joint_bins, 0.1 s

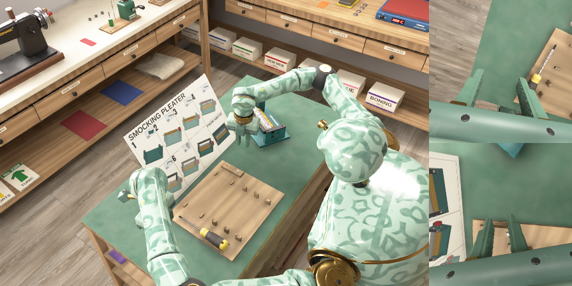R joints 116 44 -101 99 -114 106 -80, 526 -225 102, 0 -1 -100, -98 -18 0, 22. L joints 124 45 -99 90 146 -119 85, 542 260 184, 0 0 -100, 0 -100 0, 52. Torso joints 248. Base. Camera 107 659 1097, 37 -60 -71, -87 -49 -4

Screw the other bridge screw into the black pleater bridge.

129 123 126 129 132 125 94 50 128 128 128 128 128 128 128 121 128 128 128 128
